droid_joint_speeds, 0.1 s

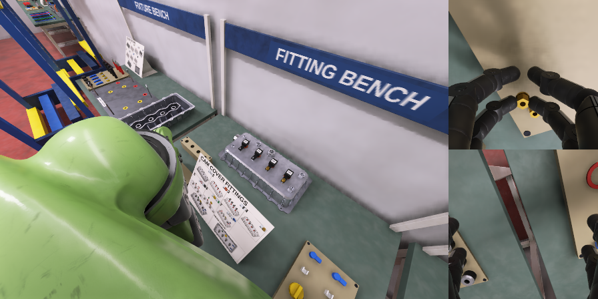R joints 77 -54 96 68 126 140 -16, 147 -493 168, 0 0 -100, 42 91 0, 126, tips 18 -74 147, 18 74 147, -18 74 147, -18 -74 147. L joints 62 -10 69 27 32 -103 -61, 286 582 20, -1 1 -100, -85 53 1, 7, tips 18 11 147, 18 -11 147, -18 -13 148, -18 13 148. Torso joints 841. Base. Head 38 53. Camera 90 47 806, 47 37 -80, 61 -79 0

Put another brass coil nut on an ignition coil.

[0.00, -0.01, 0.00, 0.00, 0.00, 0.00, 0.00, 0.00, 0.000, 0.000, 0.000, 0.000, 0.000, 0.000, 0.000, 0.000, 0.000, 0.000, 0.000, 0.000, 0.00, -0.04, 0.05, 0.02, 0.02, -0.04, 0.02, 0.94, 0.000, 0.000, 0.000, 0.000, 0.000, 0.000, 0.000, 0.000, 0.000, 0.000, -0.019, 0.000, 0.000, 0.000, 0.000, 0.00, 0.00, 0.00]
